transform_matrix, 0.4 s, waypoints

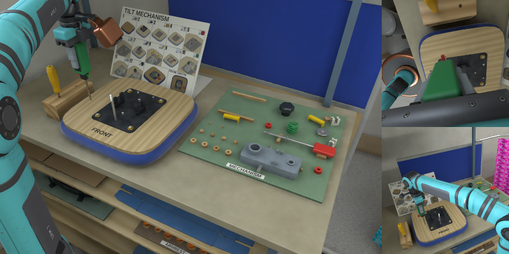R 596 -120 251, 0 -1 -100, 77 -64 0, 42. Base. Camera -415 -235 739, 76 -18 -63, -25 -97 -1
matrix: 0.640 0.768 -0.003 0.596 0.768 -0.640 -0.005 -0.120 -0.006 0.001 -1.000 0.251; gripper: 0.042
base: 0.000 0.000 0.000

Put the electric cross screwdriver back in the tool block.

matrix: 0.673 0.739 0.000 0.715 0.739 -0.673 0.001 -0.079 0.000 0.000 -1.000 0.262; gripper: 0.032
base: 0.000 0.000 0.001
